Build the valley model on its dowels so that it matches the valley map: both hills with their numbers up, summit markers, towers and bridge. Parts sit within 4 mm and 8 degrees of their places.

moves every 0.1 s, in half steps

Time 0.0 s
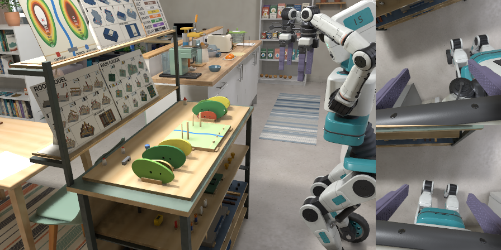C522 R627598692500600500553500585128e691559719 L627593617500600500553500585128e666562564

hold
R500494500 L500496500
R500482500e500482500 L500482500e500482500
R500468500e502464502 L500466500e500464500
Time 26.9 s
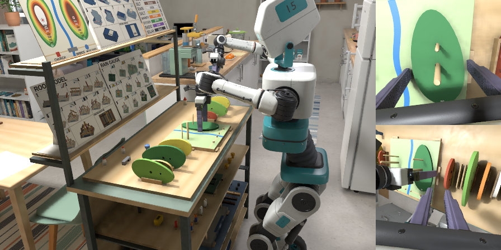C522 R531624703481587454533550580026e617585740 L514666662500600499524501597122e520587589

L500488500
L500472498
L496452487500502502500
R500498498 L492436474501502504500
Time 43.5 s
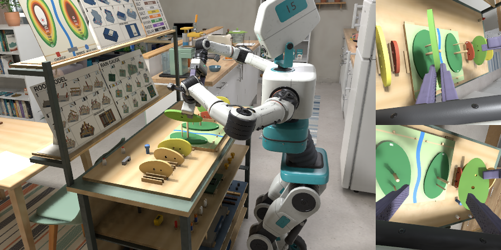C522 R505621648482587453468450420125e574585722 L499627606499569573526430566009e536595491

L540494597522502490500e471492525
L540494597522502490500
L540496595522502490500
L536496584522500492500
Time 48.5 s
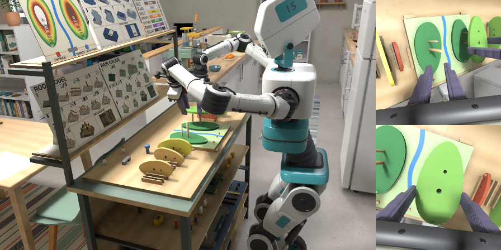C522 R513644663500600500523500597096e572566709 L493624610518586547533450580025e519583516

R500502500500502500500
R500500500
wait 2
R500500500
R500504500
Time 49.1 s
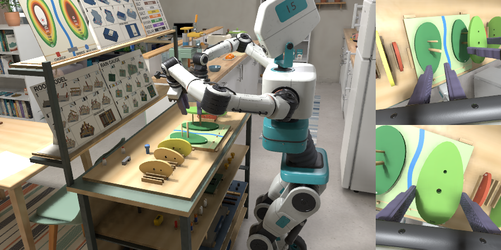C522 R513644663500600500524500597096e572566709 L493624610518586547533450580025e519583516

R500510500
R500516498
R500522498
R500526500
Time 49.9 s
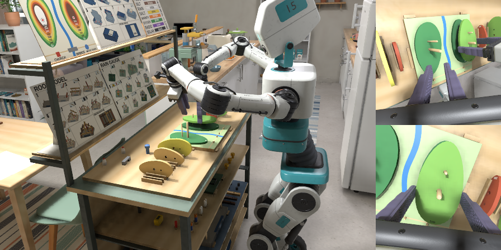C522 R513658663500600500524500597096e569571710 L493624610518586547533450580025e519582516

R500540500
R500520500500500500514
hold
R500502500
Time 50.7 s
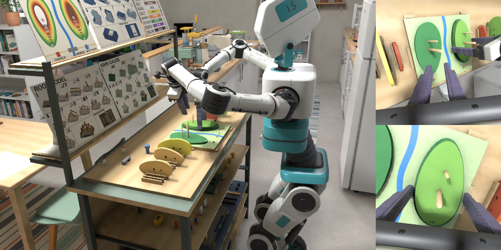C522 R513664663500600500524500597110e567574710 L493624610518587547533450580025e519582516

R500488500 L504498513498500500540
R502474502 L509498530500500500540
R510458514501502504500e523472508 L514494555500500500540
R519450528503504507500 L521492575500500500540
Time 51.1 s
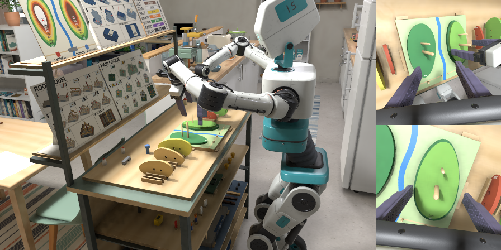C522 R515657665498600501525500597110e570571711 L496624619519587546533450580084e517581521

R532452548503506509500 L525488590500500500540
R543458567504506511460 L526490592500500500531e485478572
R553466577504506511460 L522492579500500500500e491482563
R557470581504508511460 L516494556e496488546
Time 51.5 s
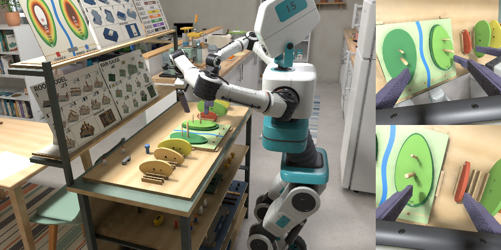C522 R525648680489599503530500596110e587566722 L501622638519587545533451581126e514577536

R556472583504508511500 L509496530
R556472583504508509460e601514547 L504498513
R556474583506506509460e602522541
R553476579506506509460
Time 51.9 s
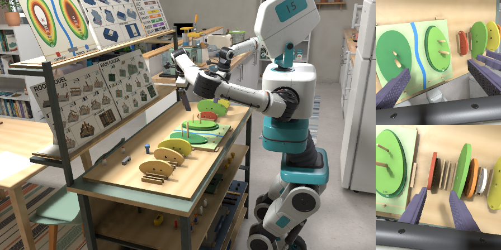C522 R537642698480598507534500594038e610570734 L502621641519587546532451581126e513576540

R543484567504506509475
R531496552503504505500e555550522 L498500500
R516504533502502502500e526534511
R505508515502502500500e509516506
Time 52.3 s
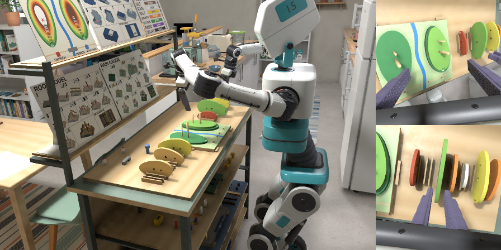C522 R543641708476597509537501593024e624580739 L502621641519587546532450581126e513576540

hold
hold
hold
R498510502
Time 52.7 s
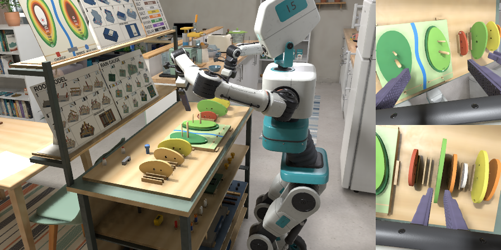C522 R543642708476597510537500593024e624581739 L502621640519587546532450581126e513576540

R493522503
R491534503
R489540502
R489540502
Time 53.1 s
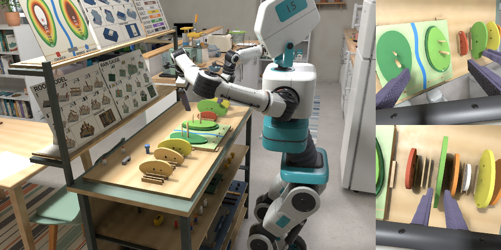C522 R541649708476597510537500593024e622582740 L502621640519587546532451581126e513576540

R489536504e489518504
R493526503
R498516502
hold
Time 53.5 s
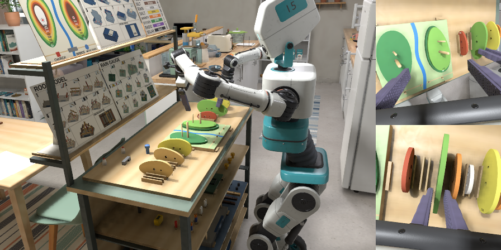C522 R540655709476597510537500593024e621585740 L502621640519587546532451581126e513576540

hold
R500500500500500500476
hold
hold
hold
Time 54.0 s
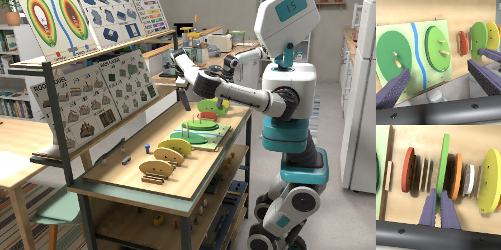C522 R540655709476597510537500593009e621585740 L502621640519587546532450581126e513576540

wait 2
R500498500
R500492500
R498482500
R498464500495500503500 L502498500
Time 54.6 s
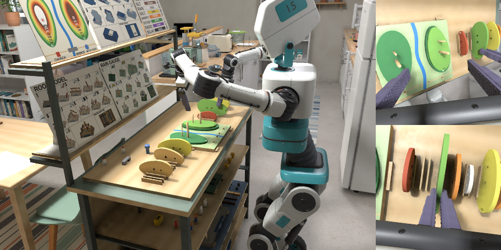C522 R540653709476597509537500593009e621584740 L502621640519587546532450581126e513576540

R500446500491500506500
R498434489482500509500
R492432476476502512500
R481446456471502515500
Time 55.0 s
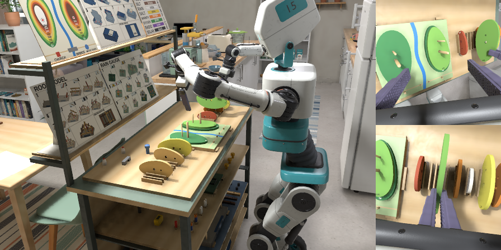C522 R539639706470595497538515592009e626586740 L502621641519587546532450581126e513576540

R473462434469500517500
R468474419467500516500
R466482408467500516500e494496499
R466484407467500516500e490494498
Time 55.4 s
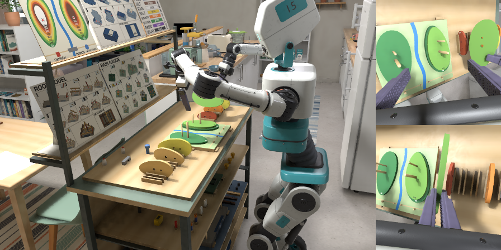C522 R532633689459587474534541584009e626586740 L502621641519587546532451581126e513576540

R466484407465500514500e486496499
R464484406465500514500
R464484406465500514500
R466484405465498514500
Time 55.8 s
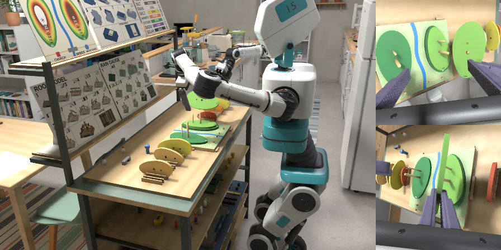C522 R524629668450573453529565570009e621585740 L502621641519587546532451581126e513576540

R466484407465498514500
R469486413465498512500e460500495
R471488422470496511500
R478490441476498508500
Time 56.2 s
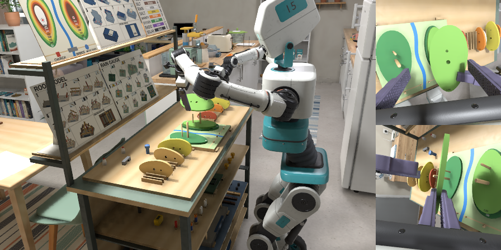C522 R517626649446555436521582552009e612585739 L502621641519587546533451581126e513576540

R487494461485500505500
R493498481493500505500
R499500494
hold
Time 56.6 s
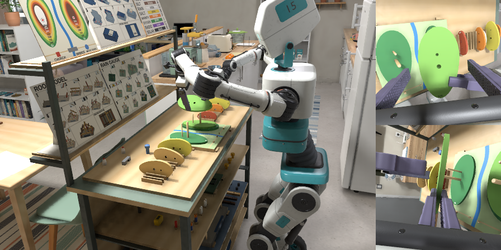C522 R515625644444548432519587546009e609585739 L502621641519587546533451581126e513576540

hold
L497506506502506502500
L496514511505512507500
L497522518505516507500
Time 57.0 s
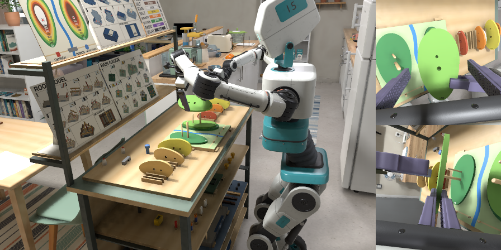C522 R515625644444548432519587546009e609585739 L501622642519587546537450578126e513577541

L500526520503514507500
L503524517501508504500
L502520511
L501510504
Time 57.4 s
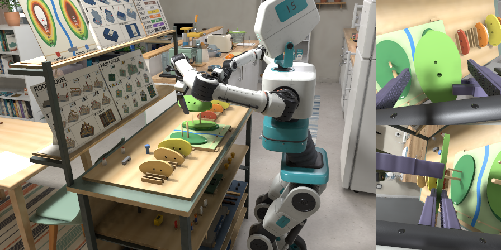C522 R515625644444548432519587546009e609585739 L501628645519587546544450575126e512580544

hold
hold
L500500500502500500460
L500500500502500500460
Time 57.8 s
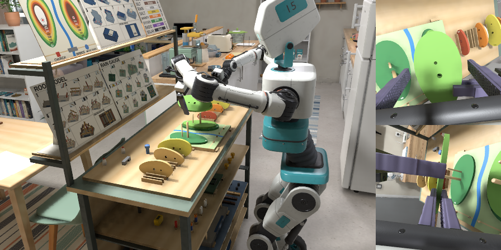C522 R515625644444548432519587546009e609585739 L502628645519586547544450574126e512580543

L500500500500500500460
hold
hold
L500500500500500500460
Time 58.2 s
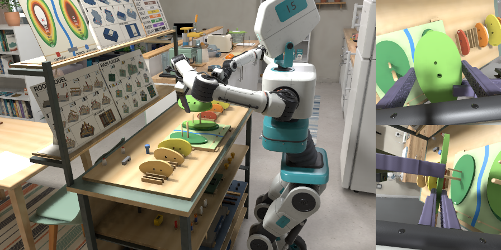C522 R515625644444548432519587546009e609585739 L502628646519586547544450574098e512580543

L500500500500500500490
L500500500500500500490
R500500500500500500517 L500500500500500500490
hold
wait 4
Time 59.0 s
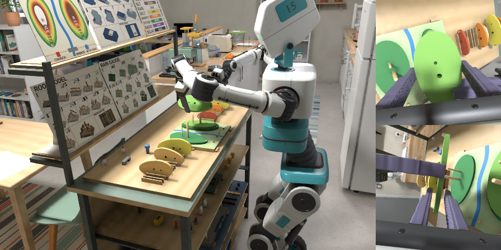C522 R515625644444548432519587546026e609585739 L502628646519586546544450574098e512580543

R502498502
R508494510 L497502493496500501500
R517488521 L492508486489500504500
R527486541505500497500 L486514475480500509500
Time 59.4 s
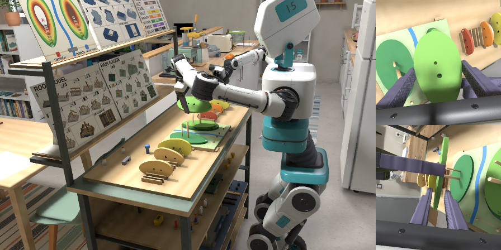C522 R518623647444549433519586547026e612587740 L500630643517589541545456577098e512579544

R536490561513500496500 L482520466474500512500
R539500578519500493500 L479522460469500513500
R539512588526502490500 L476526455467500514500
R536518594530502489500e549506501 L474526455467500514500e509476528
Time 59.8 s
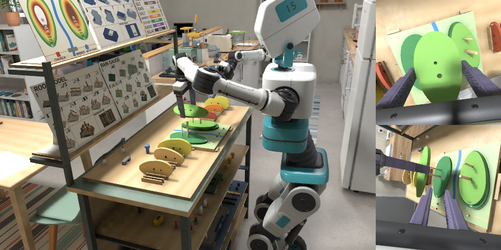C522 R526624665447562443524576560026e625591742 L495635634508598519549480585098e513575549

R536522596533502488500 L477526457469498513500
R538524596533502488500 L480526466474498512500
R535526598535500488500 L486524475480500509500
R535526598535500486500 L492518486489500504500
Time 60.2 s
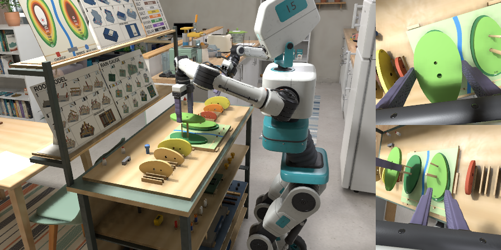C522 R535629686453579460530557577026e633594741 L492640627500600501549499587098e514572555

R536524596533502486500 L497512493496500501500
R536524596533500486500
R537524598533500486500
R537526598533500484500
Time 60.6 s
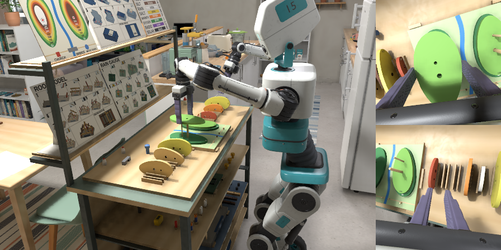C522 R543635708461590481535534587026e637596741 L491642627500600500549500587098e514573555

R535526598533500484500
R536524596533500484500
R534524593531500485500
R527526578525500486500
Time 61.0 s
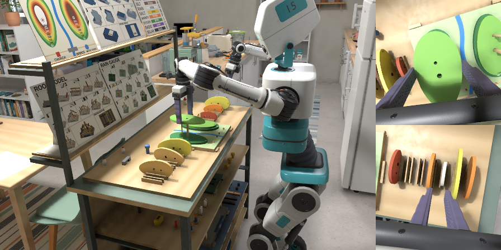C522 R551640728472596502537509593026e640598741 L491642627500600500549500587098e514573555

R520526558520500489500
R510520536513500494500
R503514517507500497500
R499508506
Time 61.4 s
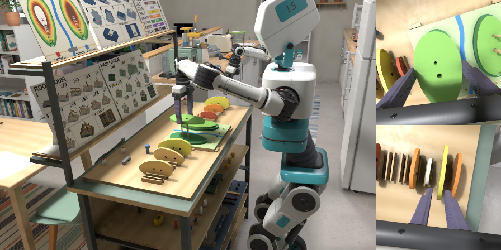C522 R553644735476597509537500593026e640599741 L491642627500600500549500587098e514573555

hold
hold
hold
L500502500
L500504500
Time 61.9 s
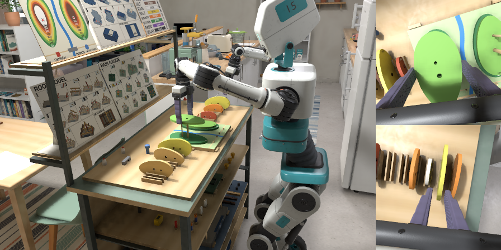C522 R552644735476597510537500593026e640599741 L491642627500600500549500587098e514573555

L500508500
L500514500
R500504502 L500518500
R501510504500502500500 L500520500
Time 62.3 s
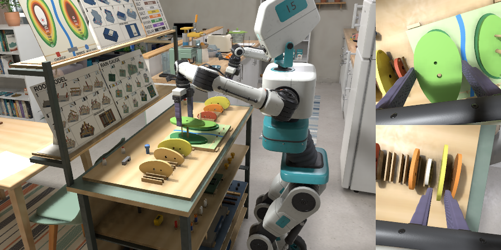C522 R552645735476597510537500593026e640599741 L491646627500600500549500587098e513575555

R499518506 L500526500
R495528505 L500534500
R493534505 L500548500
R493534503 L500556500
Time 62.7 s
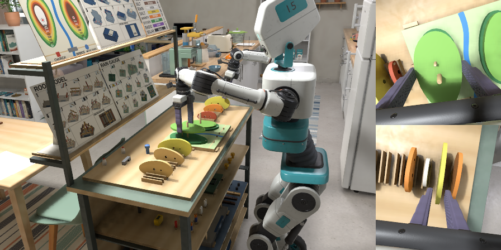C522 R551651736476597510538500593026e640600741 L491654627500600500549500587098e512578555

R493530503 L500556500
R496524501 L500550500
R496516501 L500534498
R498510502 L500516500
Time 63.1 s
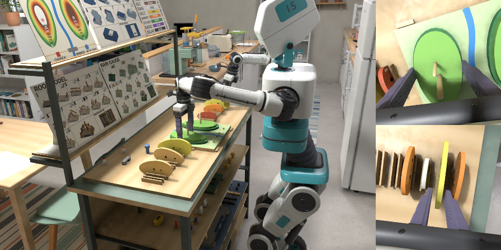C522 R550656736476597510538500593026e640600741 L491664627500600500549500587098e511583555

hold
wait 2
R498500500500500500474 L500502500500500500516
hold
R500500500
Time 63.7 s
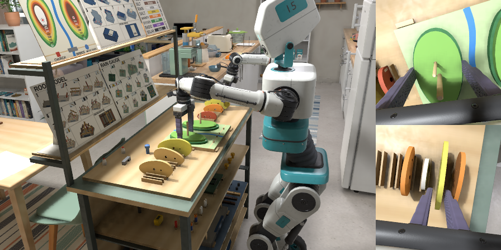C522 R550656736476597510538500593025e640600741 L491664627500600500549500587098e511583556

hold
hold
hold
R500496498 L502492502
R500488498 L502480502502500498500
